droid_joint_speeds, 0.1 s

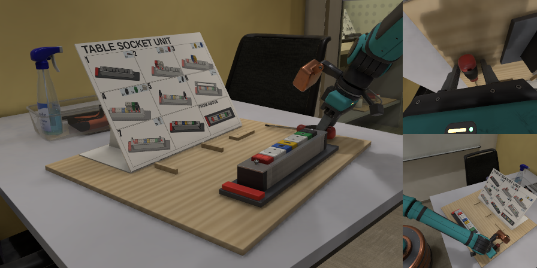R joints 20 18 99 28 48 -66, 847 -202 29, 40 23 -89, -50 87 0, 48. Camera 61 414 335, 90 -32 -30, -35 -94 -3

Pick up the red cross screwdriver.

[0.00, 0.00, 0.01, 0.01, -0.02, -0.01, 0.93]
